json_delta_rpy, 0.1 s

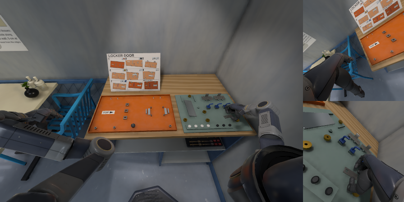R 468 -631 19, 0 0 -100, 100 0 0, 17, tips 17 25 106, 17 70 108, 6 44 74, -10 40 66, -21 39 60. L 449 349 222, 0 0 -100, -100 0 0, 96, tips 15 12 123, 21 -106 124, 4 -106 125, -13 -107 122, -28 -104 102. Base. Camera 112 -17 667, 67 -13 -73, -19 -98 0

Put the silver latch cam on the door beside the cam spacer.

{"right": {"position": {"x": 0.0, "y": 0.0, "z": -3.6}, "rotation": {"roll": 0.1, "pitch": 0.0, "yaw": 0.2}}}
